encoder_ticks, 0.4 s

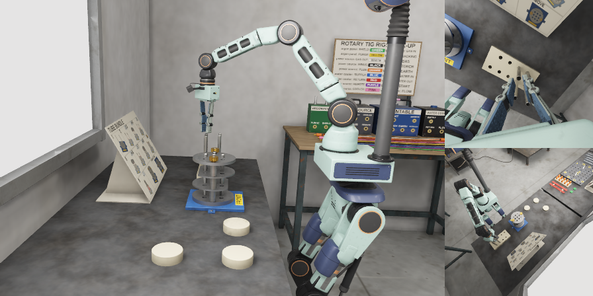R joints 19 33 2 82 -1 65 -63, 558 -172 1059, 1 0 -100, 71 -71 0, 22. Torso joints 396. Base. Camera 476 1469 1360, 1 -97 -23, -100 -1 4
2266,2419,2065,2985,2041,2786,1336,22,396,0,0,2048

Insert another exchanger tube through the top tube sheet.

2267,2433,2065,2998,2040,2759,1336,22,396,0,0,2048
